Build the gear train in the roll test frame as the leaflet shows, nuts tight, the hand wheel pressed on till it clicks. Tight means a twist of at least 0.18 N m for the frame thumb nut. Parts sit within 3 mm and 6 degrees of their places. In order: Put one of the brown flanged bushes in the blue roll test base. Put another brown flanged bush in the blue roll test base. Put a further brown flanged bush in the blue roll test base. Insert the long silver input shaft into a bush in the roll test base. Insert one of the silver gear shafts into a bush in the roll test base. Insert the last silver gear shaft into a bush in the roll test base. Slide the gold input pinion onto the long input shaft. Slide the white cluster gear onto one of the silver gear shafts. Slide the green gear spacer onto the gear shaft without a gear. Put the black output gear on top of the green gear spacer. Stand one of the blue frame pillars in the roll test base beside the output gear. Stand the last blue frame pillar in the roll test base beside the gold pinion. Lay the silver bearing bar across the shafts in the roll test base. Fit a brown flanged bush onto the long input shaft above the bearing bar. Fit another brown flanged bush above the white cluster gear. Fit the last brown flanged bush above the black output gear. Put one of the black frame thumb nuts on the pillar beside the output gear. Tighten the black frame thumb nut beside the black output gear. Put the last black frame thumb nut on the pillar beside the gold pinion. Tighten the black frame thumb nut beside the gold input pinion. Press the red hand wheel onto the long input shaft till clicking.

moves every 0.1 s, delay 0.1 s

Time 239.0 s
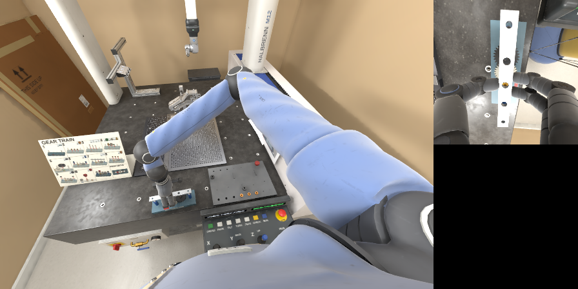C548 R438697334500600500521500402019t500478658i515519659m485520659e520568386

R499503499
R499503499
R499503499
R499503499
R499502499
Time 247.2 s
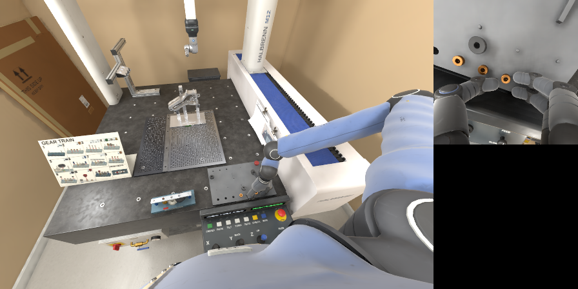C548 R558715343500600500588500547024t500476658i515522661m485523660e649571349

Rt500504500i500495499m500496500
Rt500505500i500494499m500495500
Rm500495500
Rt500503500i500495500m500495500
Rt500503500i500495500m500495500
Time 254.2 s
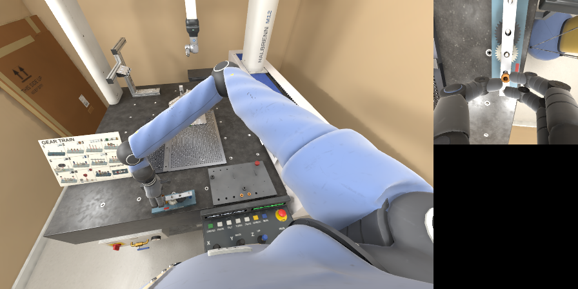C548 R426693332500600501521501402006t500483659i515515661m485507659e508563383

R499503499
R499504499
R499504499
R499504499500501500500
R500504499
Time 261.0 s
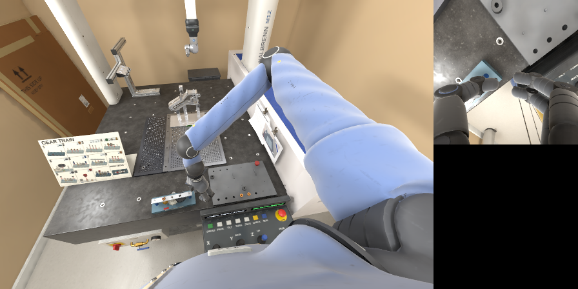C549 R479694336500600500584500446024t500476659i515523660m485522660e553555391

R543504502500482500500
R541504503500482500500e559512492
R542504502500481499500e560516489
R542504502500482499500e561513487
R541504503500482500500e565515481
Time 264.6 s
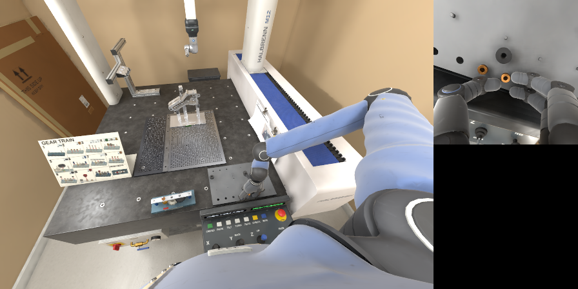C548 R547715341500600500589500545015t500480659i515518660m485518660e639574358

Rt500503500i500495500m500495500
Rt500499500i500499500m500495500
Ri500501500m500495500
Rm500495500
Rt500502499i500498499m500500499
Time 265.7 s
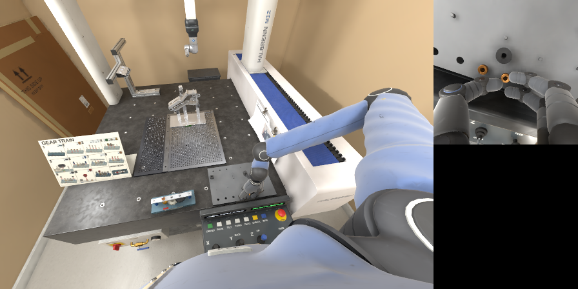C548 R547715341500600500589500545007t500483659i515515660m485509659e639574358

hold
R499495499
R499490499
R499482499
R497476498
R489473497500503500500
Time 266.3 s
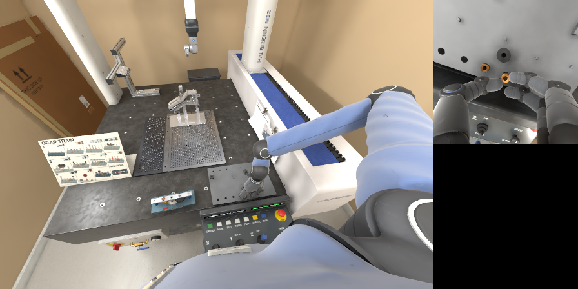C548 R547710341500600500589500545007t500483659i515515660m485509659e640572358

R480474497500507500500
R473482497500512499500e474494521
R469490497500516499500
R465493496500518499500
R462493495499518500500
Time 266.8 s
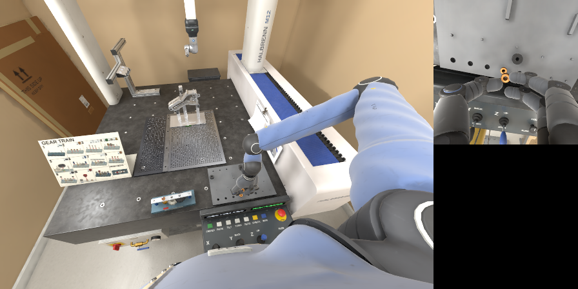C548 R534700341500600500596500527007t500483659i515515660m485509659e630569366

R461493495499518500500
R461493495500518500500e458502521
R461493495500518500500e456501519
R460493496500518500500e459502517
R460493496500518500500e459502515
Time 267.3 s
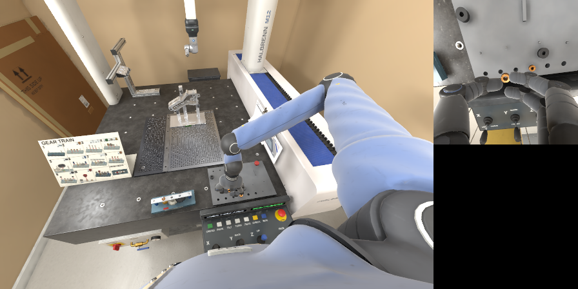C548 R514697339500600500600500493007t500483659i515515660m485509659e606571379

R461493496500518500500
R461493496500519500500
R461493495500518500500e459500510
R460493495500518500500e452486512
R460493496500518500500e452481511
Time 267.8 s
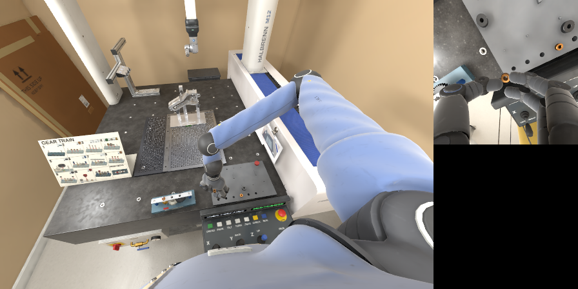C549 R493694337500600500592500460007t500483659i515515660m485509659e582572386

R461493497501518500500
R461493496500518500500
R461493495500518500500
R461493496500519500500e459490502
R461493496500518500500e455478502
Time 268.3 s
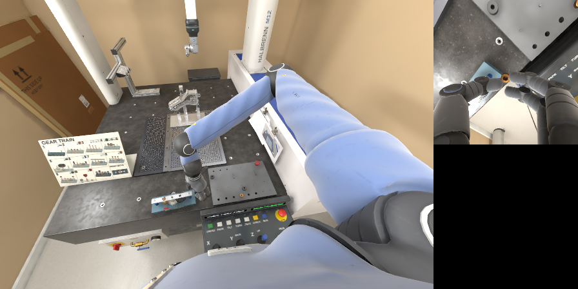C549 R473691336500600500573499431007t500483659i515515660m485509659e557568390

R461493496500518500500e461486500
R460493495501518501500e467498498
R461493495500518501500e469502496
R461493496500518500500e466495496
R463493496500518500500e463485495
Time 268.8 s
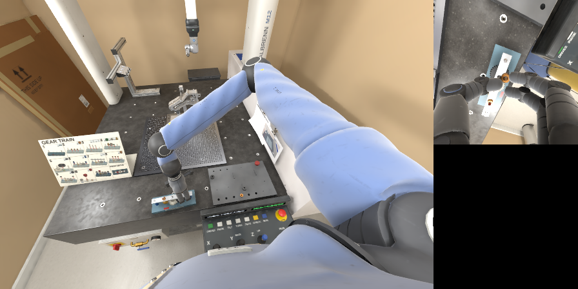C548 R452688335500600500545500411007t500483659i515515660m485509659e535562390

R470495497501517501500e472485496
R480498498500515501500
R483506498500510500500
R483514497500504500500
R487517497
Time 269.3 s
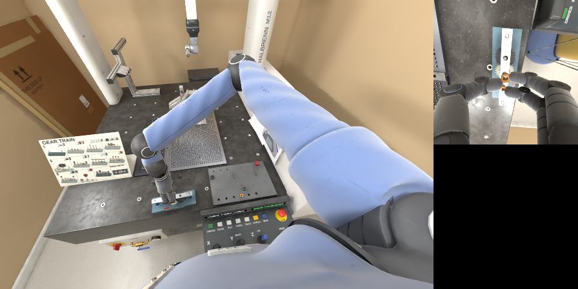C548 R439689334500600500521500402007t500483659i515515660m485509659e521559388

R494515499
R498509499
R499503498
hold
hold
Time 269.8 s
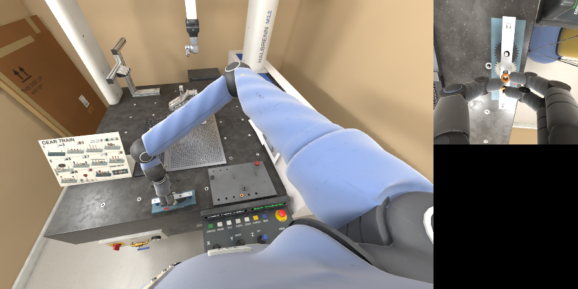C548 R436695334500600500521500402007t500483659i515515660m485509659e518565386

hold
hold
hold
R500499499500501500500
hold
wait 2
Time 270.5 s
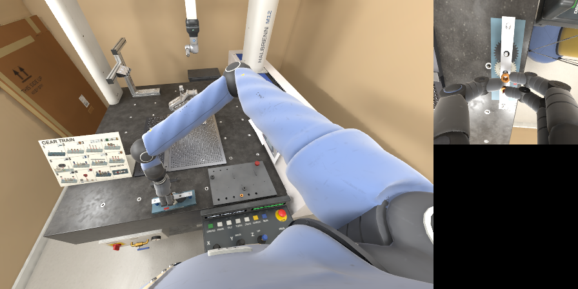C548 R437695334500600500521500402007t500483659i515515660m485509659e518565386

hold
R499500499
R499501499
hold
R499500498
R499500498
R499501499
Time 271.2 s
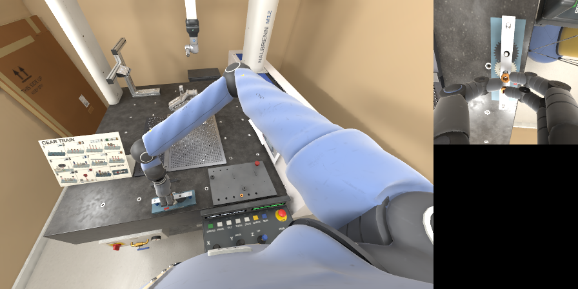C548 R436695334500600500521500402007t500483659i515515660m485509659e518565386

hold
R500500499
R500500499
R499502499
R499503499
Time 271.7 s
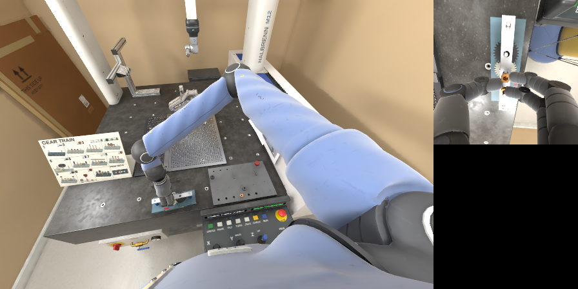C548 R436696334500600500521500402007t500483659i515515660m485509659e518566386

R499503498
R499503498
R499503499
R500502499
R500501499
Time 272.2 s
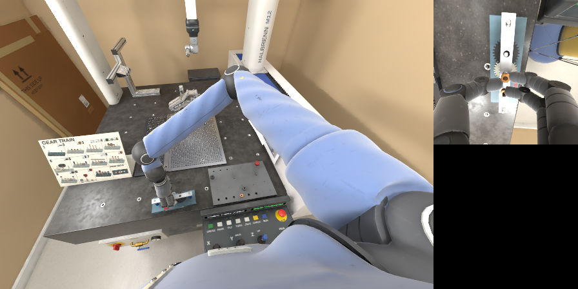C548 R436698334500600500521500402007t500483659i515515660m485509659e518567386

hold
R499500499
R499500498
R500500498
R500500499
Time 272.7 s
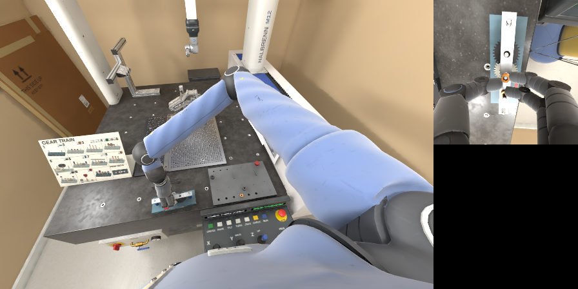C548 R436699334500600500521500402007t500483659i515515660m485509659e518568386

R500501499
hold
R499500499
hold
hold
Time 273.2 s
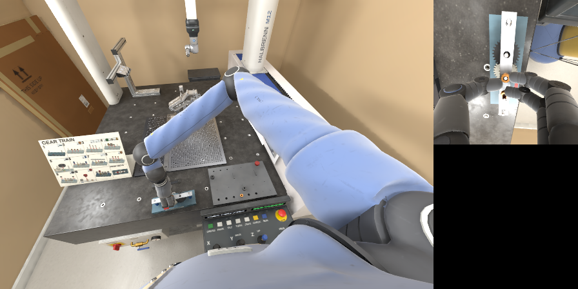C548 R436700334500600500521500402007t500483659i515515660m485509659e518569386

hold
R500501498
R500502498t500503499i500497499m500499500
Rt500501500i500499500m500499500
Rt500499500i500501500m500501500
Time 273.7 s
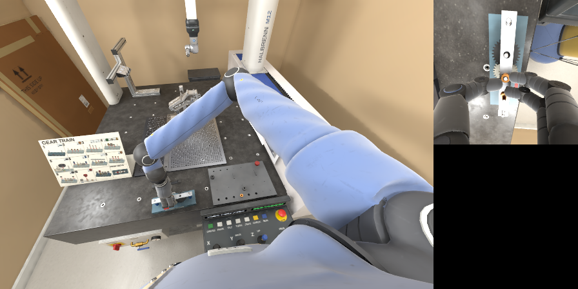C548 R436700334500600500521500402006t500483659i515515660m485508659e518569386

R499499499t500497500i500502500m500503500
Rt500496500i500504500m500505500
Rt500493500i500508500m500512501
Rt500495500i500506500m500511501
Rm500509501
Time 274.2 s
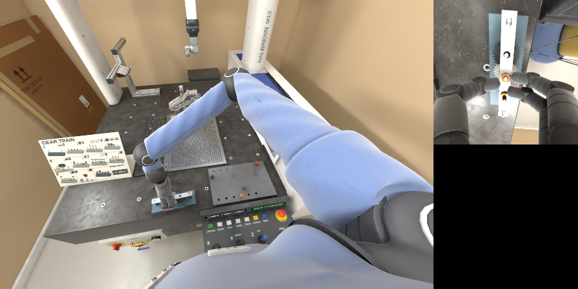C548 R436700334500600500521500402019t500477659i515520660m485516660e518569386

Rm500504500
hold
hold
Rt500501500
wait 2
R501486499
R504473499e506480504
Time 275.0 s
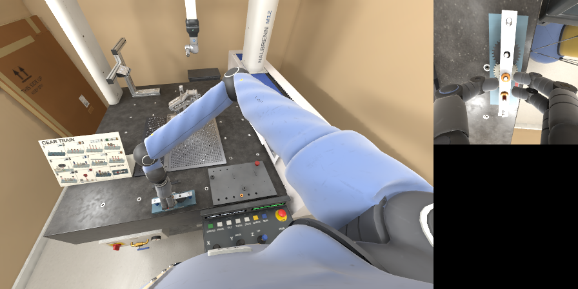C548 R436700334500600500521500402024t500476659i515523661m485522660e518569386

R513471500500503500500e514476506
R522478500500507499500e521486506
R527488501500513499500e527497506
R528498502500517500500e529503505
R533503503500518500500
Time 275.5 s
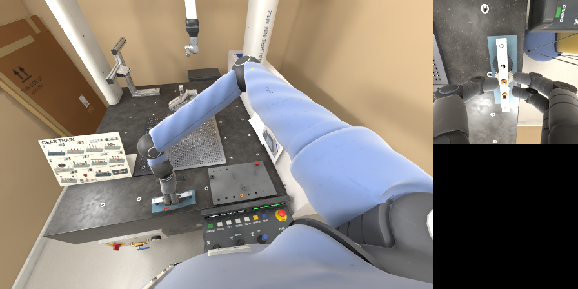C548 R446689334500600500507500400024t500476659i515523661m485522660e526561389

R537504503500518499500
R540505502500518499500
R540505502500519500500
R540505502500519500500e545507501
R539505503500518500500e545504500
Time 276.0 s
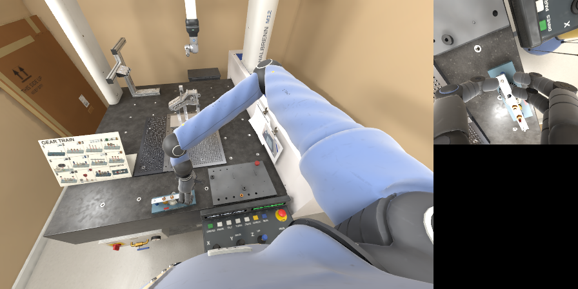C549 R467692336500600500473500404024t500476659i515523661m485522660e546564390

R540505503500518499500e546504499
R540505503500518499500e548503498
R540505503500519500500
R539505502500519500500
R540505502499518500500
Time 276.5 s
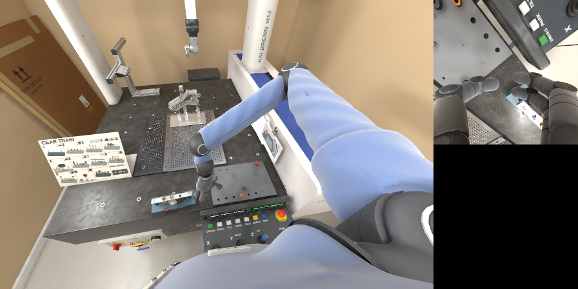C549 R489695338500600500441500419024t500476659i515523661m485522660e570567389

R539505503500518499500e550503490
R540505503500519499500e549500488
R539504502500518500500e550501484
R539504503500518500500e553500482
R540505503500518500500
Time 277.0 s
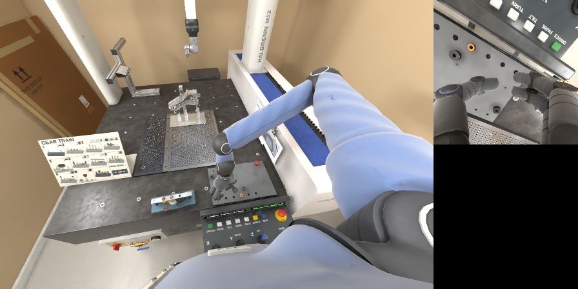C549 R510698340500600500418500443024t500476659i515523661m485522660e595568383

R540505503500518500500
R538504502500518499500
R528503501500518499500
R517505501500515500500
R515512501500509500500e521503487
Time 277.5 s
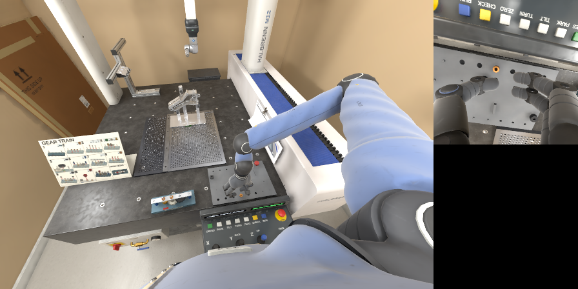C548 R528701342500600500404500474024t500476659i515523661m485522660e619569373

R516518501
R511519500
R505516499501500500500
R500509499
hold
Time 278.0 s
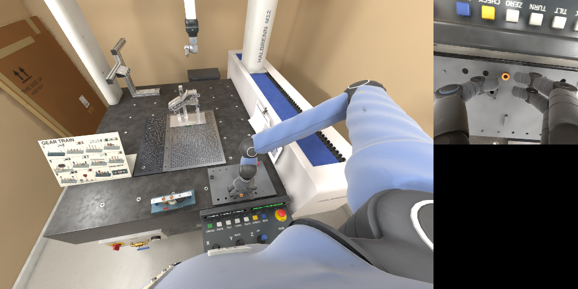C548 R534710343500600500402500479024t500476659i515523661m485522660e625573368

R499499499
hold
hold
hold
hold
R499503500
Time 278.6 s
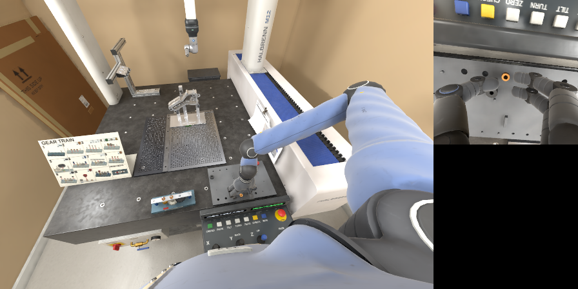C548 R534711343500600500402500478024t500476659i515523661m485522660e625573368

R499507501
R499509501
R499507500
R499504499
hold
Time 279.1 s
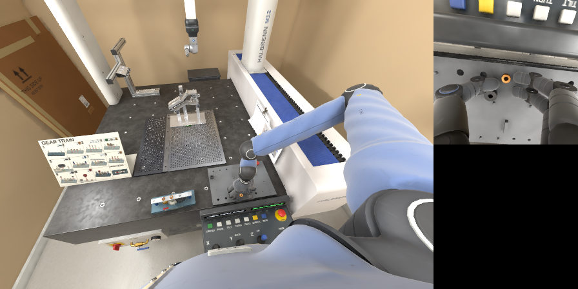C548 R534715343500600500402500478024t500476659i515523661m485522660e625576368

hold
R499498498t500504499i500495499m500496500
Rt500505499m500495500
Rt500505500i500495500m500495500
Rt500503500i500495500m500495500
Rt500503500i500495500m500495500
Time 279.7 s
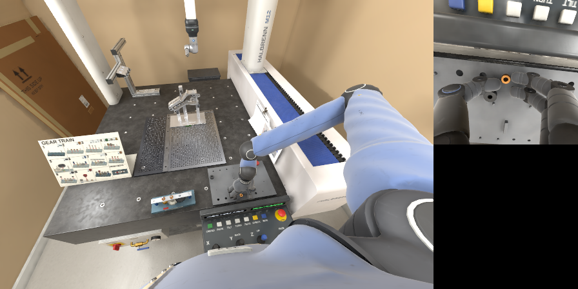C548 R534715343500600500402500478015t500481658i515518660m485518660e625576368

Rt500503500i500495500m500495500
Rt500501500i500495500m500495500
Rt500499500i500500499m500495500
Ri500500499m500495500
Rt500501499i500498499m500500499
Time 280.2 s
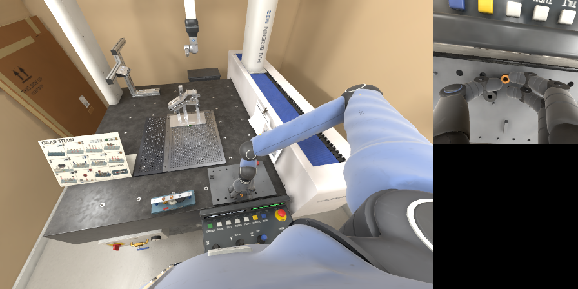C548 R534714343500600500402500478008t500482659i515514661m485511660e625576368

Rt500504498i500496499m500500499
hold
hold
Ri500495498
Rm500499500
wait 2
R499495499
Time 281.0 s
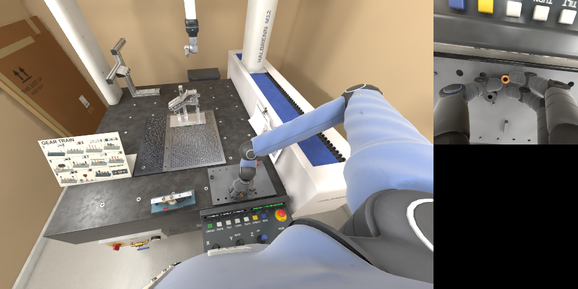C548 R534715343500600500402500478007t500482659i515515661m485509659e625576368

R499490499
R499483499
R497476498e502485501
R490472498500497500500e495482506
R481473497500493499500
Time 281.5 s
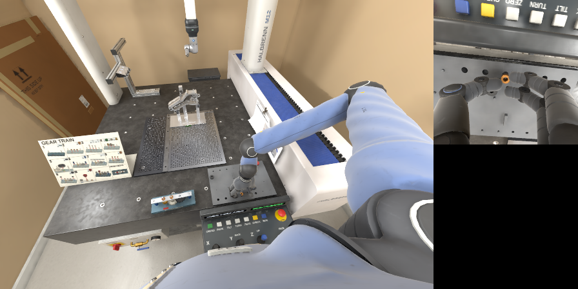C548 R534708343500600500402500478007t500482659i515515661m485509659e625572368

R475481497500488499500
R471489497500484499500
R468493496500482500500
R465492495500481500500e463496518
R464492495500481500500
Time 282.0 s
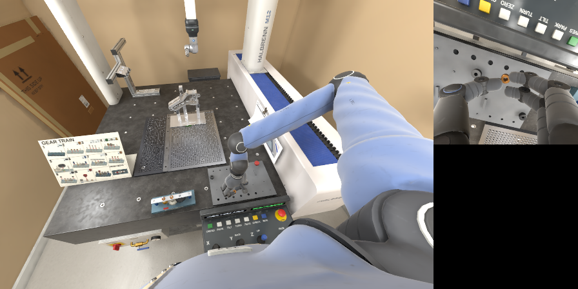C548 R521700342500600500410500457007t500482659i515515661m485509659e611569377

R463492495500481499500
R463492495500482500500
R463491496500482500500
R464492496500482500500e462494511
R464492495500482500500
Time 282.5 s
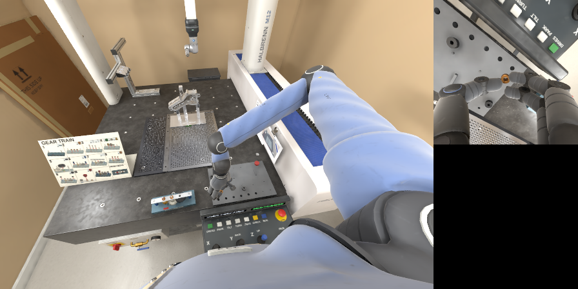C548 R502696341500600500430500428007t500482659i515515661m485509659e588567386

R464492495500482500500
R463492495500482500500
R463492495500482500500
R464492496500481500500e464493504
R464492496500481500500
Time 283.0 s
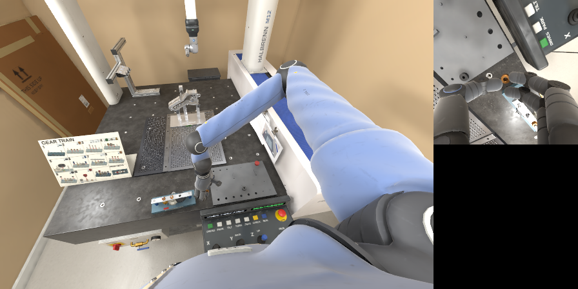C549 R482692339500600500458500409007t500482659i515515661m485509659e565565390

R463492496501482501500
R464493495501482501500
R465492495500482500500
R464492495500482500500e465493498
R465492496500482500500e466492497
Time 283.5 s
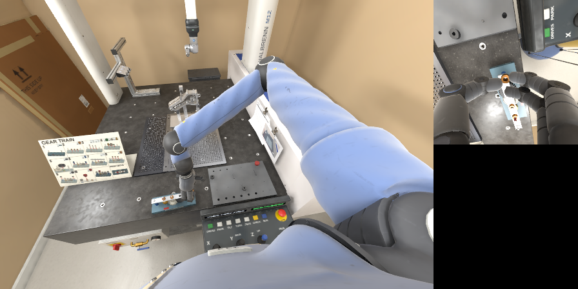C548 R463689337500600500491500400007t500482659i515515661m485509659e545562391

R472495497500483500500e475492498
R481498497500485501500e484498497
R483506497500490501500
R483513497500495500500
R488516498
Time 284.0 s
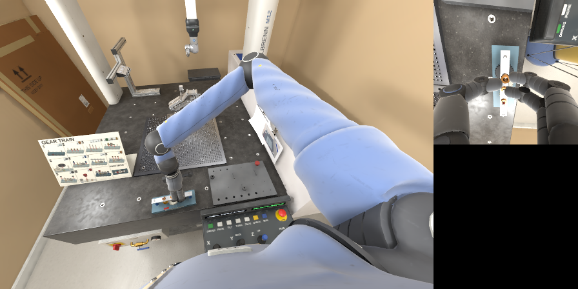C548 R450688336500600500519500402007t500482659i515515661m485509659e532559390

R494515498
R498509499
hold
hold
hold
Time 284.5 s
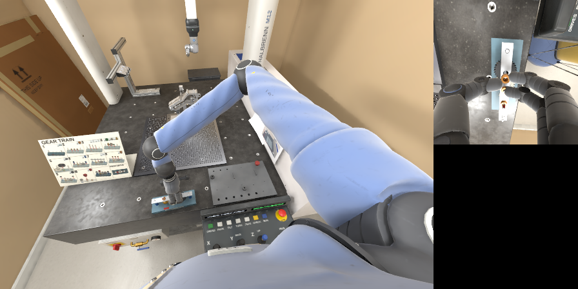C549 R447694336500600500521500402007t500482659i515515661m485509659e528564388

hold
hold
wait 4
R500501498
hold
R500501498
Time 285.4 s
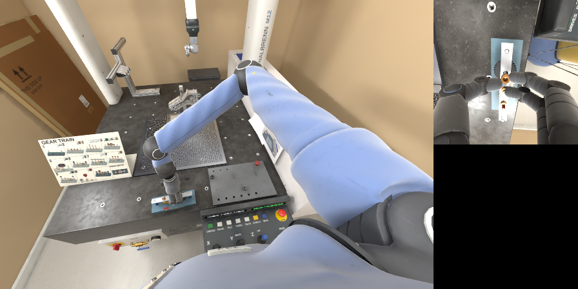C548 R447695336500600500521500402007t500482659i515515661m485509659e528564389

R499500499
R499501499
hold
R500500499
R500500499
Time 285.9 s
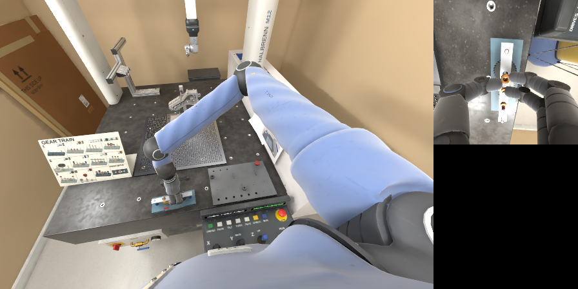C548 R447695336500600500521500402007t500482659i515515661m485509659e528565388

R500501499
R499502499
R499503499
R499503498
R500504498
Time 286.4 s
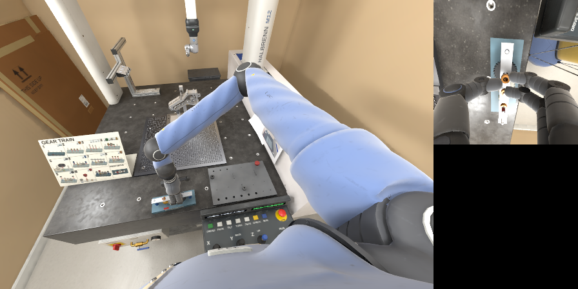C548 R447697336500600500521500402007t500482659i515515661m485509659e528566388

R500503499
hold
R499500499
R499501498
hold
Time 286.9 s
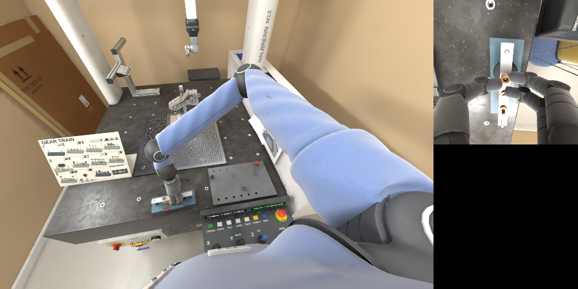C548 R447698336500600500521500402007t500482659i515515661m485509659e528567388

R499500499
R499500499
R500500499
R500500499
R500501499
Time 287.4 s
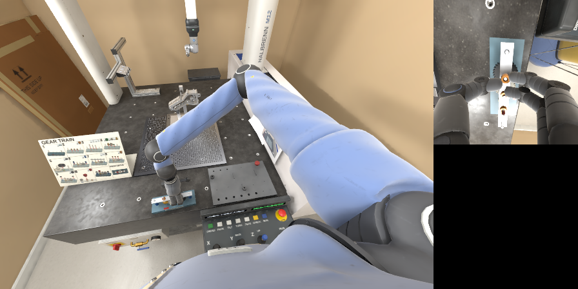C548 R447699336500600500521500402007t500482659i515515661m485509659e528568388

hold
hold
hold
R499500498
R499501498t500502500i500496498
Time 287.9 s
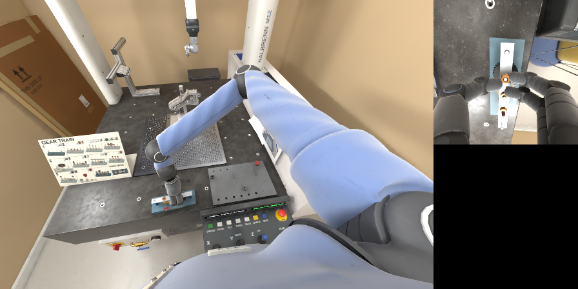C548 R447699336500600500521500402007t500482659i515515661m485509659e528568388

R499501499t500501500i500499499
Rt500499500i500501500m500501500
Rt500498499i500503500m500503500
Rt500496499i500504500m500504500
Rt500492500i500508500m500512501
